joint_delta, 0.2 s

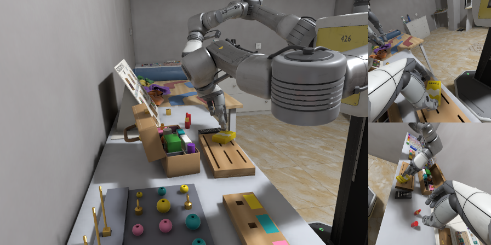R joints 120 99 -117 130 120 -42 -20, 504 -312 203, 0 0 -100, 50 86 0, 30, tips 15 27 134, 25 74 135, 7 74 135, -11 43 71. L joints 74 37 -64 112 111 -67 -19, 457 -46 89, -27 10 -96, 31 95 1, 37, tips 13 -14 134, 16 -87 135, 7 -47 79, -11 -44 70. Torso joints 627. Base. Camera 698 730 354, -13 -94 -31, -99 15 -3

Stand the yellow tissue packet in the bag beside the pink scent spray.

R500500500500500500500499t500500500r500500500 L473543501549445581613502t500502500i500497500m500500502r500501502 B500500500
